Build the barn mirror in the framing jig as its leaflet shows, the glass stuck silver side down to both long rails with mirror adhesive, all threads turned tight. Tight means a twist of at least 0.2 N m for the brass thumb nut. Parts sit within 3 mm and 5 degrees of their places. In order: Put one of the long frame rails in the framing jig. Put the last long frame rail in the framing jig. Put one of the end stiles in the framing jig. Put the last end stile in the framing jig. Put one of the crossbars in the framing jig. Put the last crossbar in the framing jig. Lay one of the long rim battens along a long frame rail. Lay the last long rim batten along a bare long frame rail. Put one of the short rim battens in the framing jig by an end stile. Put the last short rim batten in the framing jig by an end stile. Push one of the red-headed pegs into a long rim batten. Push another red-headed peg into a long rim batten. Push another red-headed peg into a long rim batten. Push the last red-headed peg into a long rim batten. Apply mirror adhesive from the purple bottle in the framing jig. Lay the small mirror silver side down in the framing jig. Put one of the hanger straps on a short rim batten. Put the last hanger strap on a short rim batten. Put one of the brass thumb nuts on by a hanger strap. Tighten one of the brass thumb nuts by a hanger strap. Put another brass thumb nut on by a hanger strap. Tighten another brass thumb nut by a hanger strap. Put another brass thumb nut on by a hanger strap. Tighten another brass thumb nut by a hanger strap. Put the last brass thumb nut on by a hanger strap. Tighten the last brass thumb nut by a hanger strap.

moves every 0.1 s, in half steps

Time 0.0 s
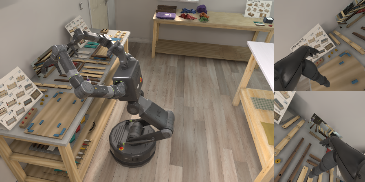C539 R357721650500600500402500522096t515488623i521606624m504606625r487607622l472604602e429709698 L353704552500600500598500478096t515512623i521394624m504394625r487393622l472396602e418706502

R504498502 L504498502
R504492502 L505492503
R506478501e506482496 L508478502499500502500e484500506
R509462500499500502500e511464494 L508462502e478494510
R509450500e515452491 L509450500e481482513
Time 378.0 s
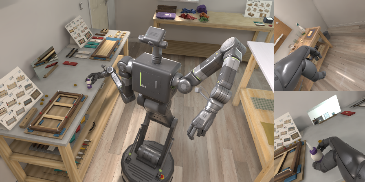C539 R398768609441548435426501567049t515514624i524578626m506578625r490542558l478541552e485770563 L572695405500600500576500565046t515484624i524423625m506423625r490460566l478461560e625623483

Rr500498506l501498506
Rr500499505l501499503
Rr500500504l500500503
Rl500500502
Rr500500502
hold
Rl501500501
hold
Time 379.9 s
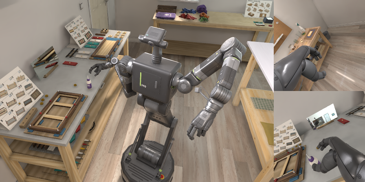C539 R407750619442548434425501566056t515511624i524582626m506582625r490540566l479539560e488767577 L572695405500600500576500565046t515484624i524423625m506423625r490460566l478461560e625623483

hold
hold
R484484492t500506500i500494500m500494500
R466464487t500511500i500489500m500489500
R448442478t500512500i500488500m500488500
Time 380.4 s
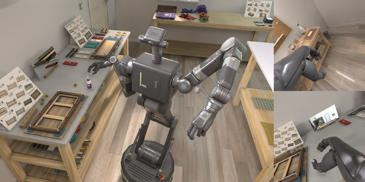C539 R403745617442548434425501566040t515519624i524574626m506574625r490540566l479539560e486767579 L572695405500600500576500565046t515484624i524423625m506423625r490460566l478461560e625623483

R436430473t500510500i500494500m500495500
R430424470t500503500i500496500m500495500e437486533
R428420469t500503500m500497500
R428420469t501507498i499494499m500495499l500501499
R429420467t500502500i500499500m500499500l500501500
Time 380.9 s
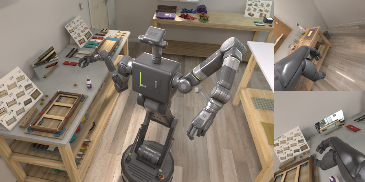C539 R385725610442548434425501566022t515528624i523565625m506566625r490540566l479539559e470762588 L572694405500600500576500565046t515484624i524423625m506423625r490460566l478461560e625623483

R429420467
R430422470
R430422470t500499500m500501500
R433424469l500499500
R446436473
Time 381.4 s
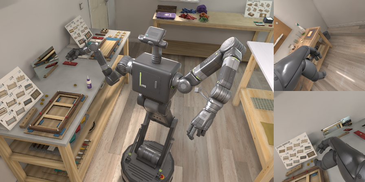C539 R368706603442548434425501566025t515526624i524567626m506567625r490540566l478539560e451750598 L572694405500600500576500565046t515484624i524423625m506423625r490460566l478461560e625623483

R461452480
R481474489
hold
R501498498
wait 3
R500498496
hold
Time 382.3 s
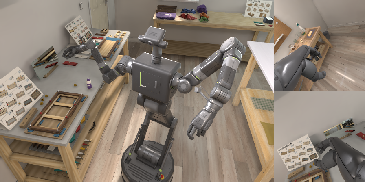C539 R363700601442548434425501566026t515526624i524567626m506567625r490540566l478539560e446746600 L571694405500600500576500565046t515484624i524423625m506423625r490460566l478461560e625623483

hold
hold
B499498500
B495493500
B490486500
B484478500
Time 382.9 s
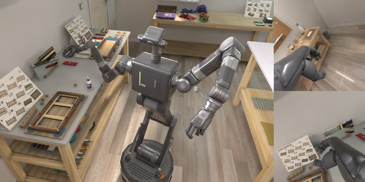C539 R362700602442548434425500566026t515526624i524567626m506567625r490540566l478539560e444746603 L571695407499600501576500565046t515484624i524423625m506423625r490460566l478461560e624623487

B479470500
B475463500
B471457500
B467452501
B464449501
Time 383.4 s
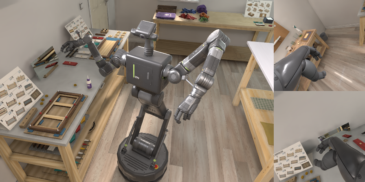C539 R350700629442548434425501566026t515526624i524567626m506567625r490540566l478539560e434746625 L559694433500600500576500565046t515484624i524423625m506423625r490460566l478461560e614623509

B462445500
B460442500
B460442500
B460442500
B461443500
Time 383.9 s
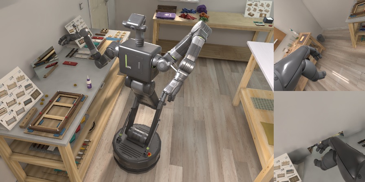C539 R335700663442548434425501566026t515526624i524567626m506567625r490540566l478539560e420746659 L544694468500600500576500565046t515484624i524423625m506423625r490460566l478461560e599623542

B461444501
B464448501
B467452500
B471457500
B474463500
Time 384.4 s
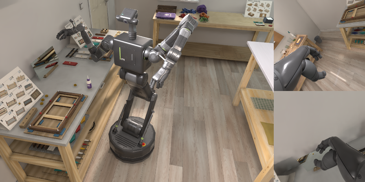C539 R323700692442548434425501566026t515526624i524567626m506567625r490540566l478539560e406746689 L532694496500600500575500566046t515484624i524423625m506423625r490460566l478461560e586623572

B479470500
B484477500
B490485500
B495493500
hold
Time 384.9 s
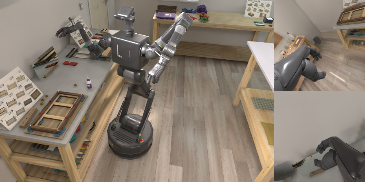C539 R318700702442548434425501566026t515526624i524567626m506567625r490540566l478539560e401746701 L527694506500600500575500566046t515484624i524423625m506423625r490460566l478461560e581623584

hold
hold
hold
hold
hold
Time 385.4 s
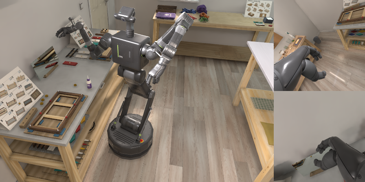C539 R319700701442548434425501566026t515526624i524567626m506567625r490540566l478539560e401746700 L528694506500600500576500566046t515484624i524423625m506423625r490460566l478461560e581623585

hold
hold
R489500491505496494500
R475506486510490487500
R462510482517484482500
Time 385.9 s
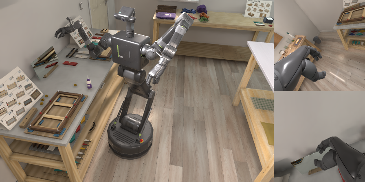C539 R316701700447553434423502564026t515526624i524567626m506567625r490540566l478539560e400743702 L528695506500600500576500566046t515484624i524423625m506423625r490460566l478461560e581623584

R453514478523482480500
R447516476526480477500
R448516474526480477500
R449514472525480479500
R449514472527480479500
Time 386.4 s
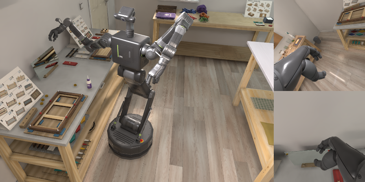C539 R303707694474577441412507548026t515526624i524567626m506567625r490540566l478539560e390729708 L528694506500600500576500566046t515484624i524423625m506423625r490460566l478461560e581623584

R449516472529482480500
R449516472531482481500
R449516472530480483500
R449516472530480483500
R449516472530482483500
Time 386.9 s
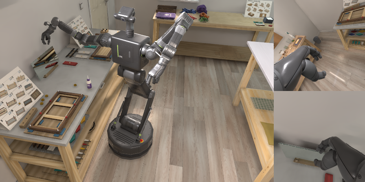C539 R291712689496591459407511535026t515526624i524567626m506567625r490540566l478539560e379712707 L528694506500600500576500566046t515484624i524423625m506423625r490460566l478461560e581623584

R450516470532480484500
R450516470529480485500
R450520470529480485500
R452528471529482485500
R455536473528482487500
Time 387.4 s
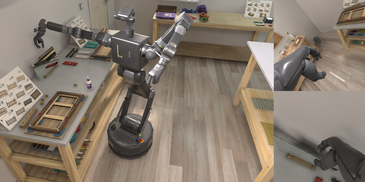C539 R278719683517598486404519522026t515526624i524567626m506567625r490540566l478539560e368690697 L528694506500600500576500566046t515484624i524423625m506423625r490460566l478461560e581623585

R469542481519488491500
R484542491
R497526497
R501508498
R501498498500500500500
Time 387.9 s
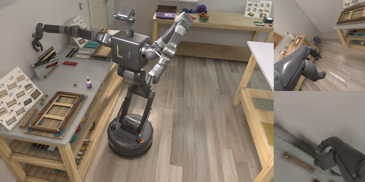C539 R274727682521598496404521518026t515526624i524567626m506567625r490540566l478539560e365684690 L528694506500600500576500566046t515484624i524423625m506423625r490460566l478461560e581623585

hold
hold
hold
R502498496
R503504497t500502500i500499500m500499500 L501500498
